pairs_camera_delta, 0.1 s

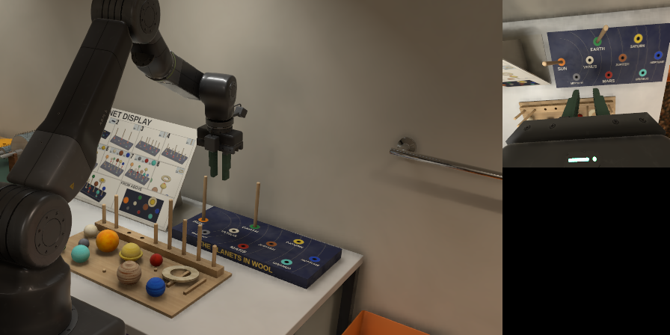R -81 15 1497, -2 91 41, 85 23 -47, 25. Base. Camera 731, 7 -94 -34

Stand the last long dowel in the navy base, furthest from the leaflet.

position x=-45 y=+4 z=-34 rotation rx=+0.2 ry=-2.0 rz=-0.2 | base forward=+0 left=+0 turn_left=+0.0
